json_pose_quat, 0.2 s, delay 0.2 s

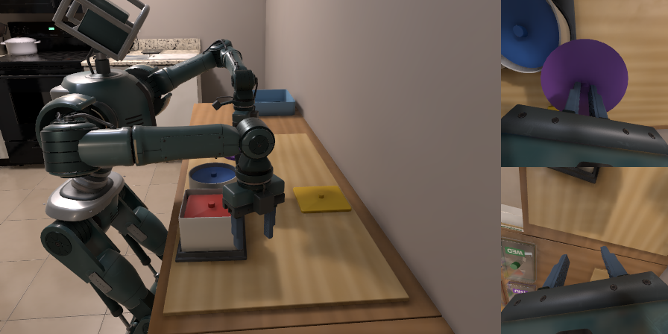R 499 -396 185, -1 1 -100, 78 62 0, 60. L 408 119 176, 0 1 -100, 10 100 1, 16. Base. Camera 570 -1016 625, -11 90 -42, 99 12 0
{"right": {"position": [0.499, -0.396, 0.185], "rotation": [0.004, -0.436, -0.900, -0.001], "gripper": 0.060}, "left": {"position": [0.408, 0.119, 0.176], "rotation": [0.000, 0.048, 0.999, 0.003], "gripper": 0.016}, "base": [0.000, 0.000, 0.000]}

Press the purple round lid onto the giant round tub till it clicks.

{"right": {"position": [0.501, -0.400, 0.185], "rotation": [0.000, -0.436, -0.900, -0.001]}, "left": {"position": [0.354, 0.031, 0.197], "rotation": [0.000, 0.049, 0.999, 0.002], "gripper": 0.008}}
